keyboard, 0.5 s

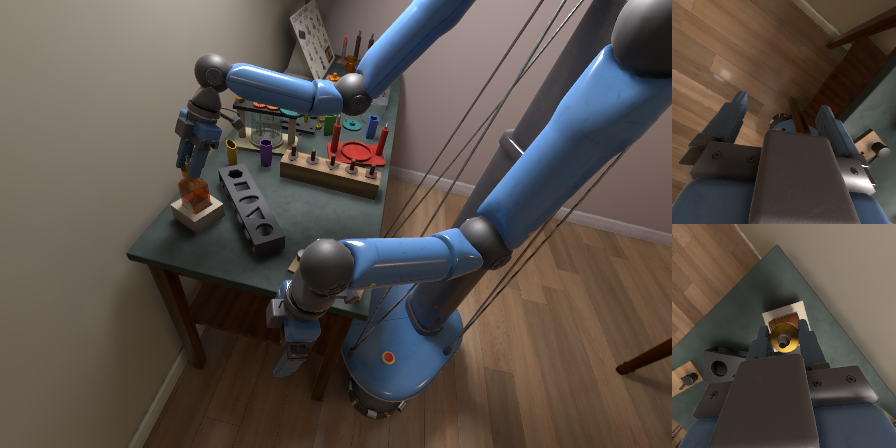R -276 512 632, -28 91 -32, -75 0 66, 37. L -14 574 254, -25 97 -6, -22 0 98, 94. Base. Camera 1439, 11 71 69, 99 -15 0

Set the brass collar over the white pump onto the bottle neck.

R> z11
